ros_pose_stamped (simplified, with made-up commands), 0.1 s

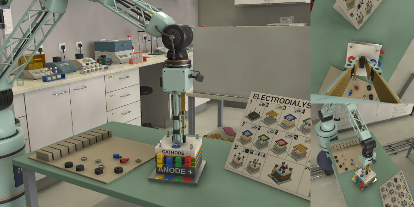R 890 -244 987, 0 0 -100, -14 -99 0, 30. Base. Camera 1005 -1465 1397, -15 96 -23, 99 15 -3
pose: {position: {x: 0.8901, y: -0.2445, z: 0.9872}, orientation: {x: 0.998, y: -0.069, z: -0.001, w: 0.000}}
gripper: {position: 0.0297}
base: {forward: 0.0000, left: 0.0000, turn_left: 0.000}

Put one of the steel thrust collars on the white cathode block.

pose: {position: {x: 0.8901, y: -0.2445, z: 1.0002}, orientation: {x: 0.998, y: -0.069, z: 0.000, w: 0.000}}
gripper: {position: 0.0298}
base: {forward: 0.0001, left: 0.0001, turn_left: 0.000}
